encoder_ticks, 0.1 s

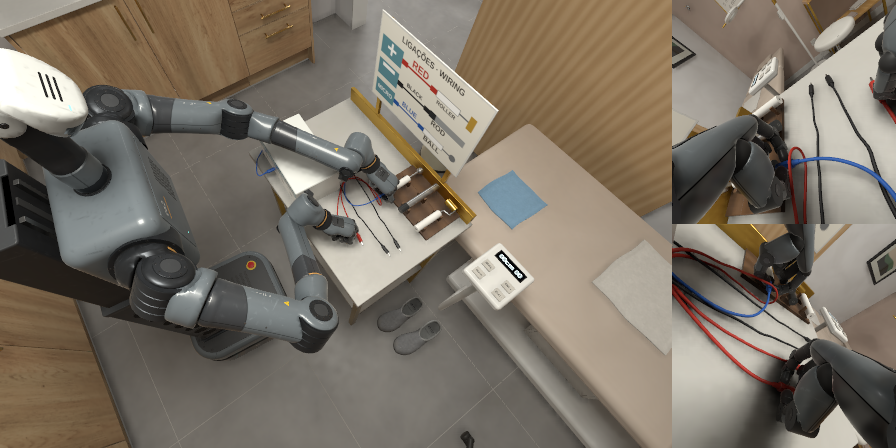R joints 51 48 -91 111 19 -90 112, 503 -148 799, -4 -18 -98, 90 -44 5, 0, tips 15 36 106, 25 56 108, 6 44 69, -13 41 61. L joints 61 11 -62 52 64 -40 -18, 687 -85 830, 13 2 -99, -46 89 -4, 0, tips 15 -35 107, 25 -54 110, 6 -45 63, -14 -43 56. Torso joints 681. Base. Camera 293 -487 1827, 19 35 -92, 88 -47 0
2629,2597,1018,3311,2269,1025,3323,0,15,36,106,25,56,108,6,44,69,-13,41,61,2742,2175,1338,2639,2781,1589,1841,0,15,-35,107,25,-54,110,6,-45,63,-14,-43,56,681,0,0,2048

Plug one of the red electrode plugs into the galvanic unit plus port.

2630,2605,1013,3314,2271,1031,3319,0,19,47,101,24,44,101,6,44,66,-13,41,58,2747,2168,1339,2623,2790,1590,1828,0,20,-54,97,23,-36,97,6,-45,64,-14,-43,56,681,0,0,2048
